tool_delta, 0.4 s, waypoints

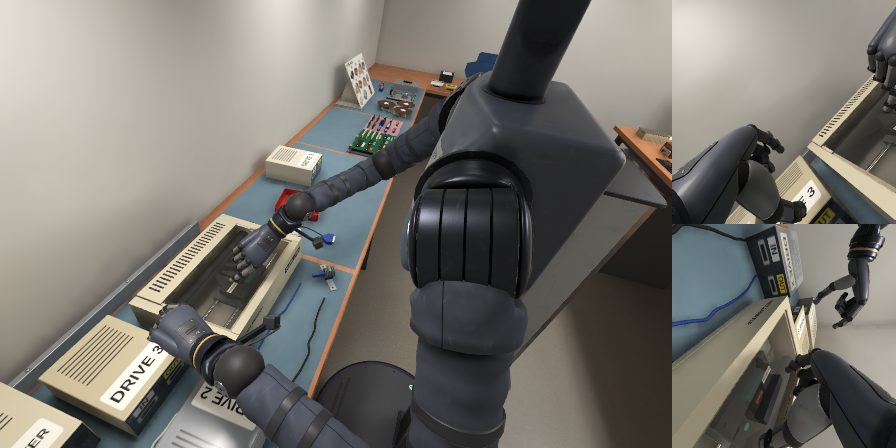R -185 638 574, -61 77 20, -31 0 -95, 61, tips 15 -5 124, 16 99 125, 6 44 74, -10 40 66, -21 39 59. L -256 581 339, -51 82 26, 64 57 -52, 48, tips 15 -4 124, 15 -90 126, 6 -43 74, -10 -40 66, -22 -39 59. Base. Camera 764, 6 63 77, 100 -10 0

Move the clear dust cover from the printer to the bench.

R502499503500500500495t500506500i499495500m500500500r500500500l501499500 L500500500500500498499t500499500i500500500m499500500r500501500l500501500 B500500499
